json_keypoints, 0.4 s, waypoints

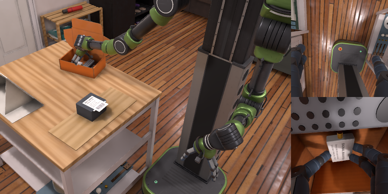R 79 -901 28, 13 -41 -90, 95 31 0, 37, tips 0 -25 145, 12 32 146, -12 26 146. L 365 174 118, 5 0 -100, 4 -100 0, 126, tips 0 75 145, 12 -74 147, -12 -74 147. Base. Camera 1098 394 1051, -64 -45 -63, -61 79 6
{"right": {"points": [63.9, -852.3, 136.7, 51.9, -910.1, 28.4, 106.6, -892.5, 28.2], "thumb": [0.0, -25.2, 145.0], "index": [11.5, 32.5, 145.9], "middle": [-11.5, 26.3, 146.4]}, "left": {"points": [358.9, 173.4, 237.5, 368.0, 100.6, 117.7, 362.4, 246.6, 117.6], "thumb": [0.0, 75.0, 145.3], "index": [11.5, -74.0, 146.9], "middle": [-11.5, -73.9, 146.7]}, "base": [0.0, 0.0, 0.000]}

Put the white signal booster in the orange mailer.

{"right": {"points": [63.6, -850.5, 133.4, 58.7, -906.0, 25.0, 99.1, -893.0, 24.8], "thumb": [0.0, -14.6, 142.5], "index": [11.5, 26.6, 144.9], "middle": [-11.5, 14.7, 143.2]}, "left": {"points": [358.9, 173.8, 237.5, 367.9, 100.8, 117.8, 362.3, 246.8, 117.5], "thumb": [0.0, 74.6, 145.7], "index": [11.5, -74.3, 146.7], "middle": [-11.5, -74.2, 146.5]}, "base": [-0.1, 0.0, 0.000]}
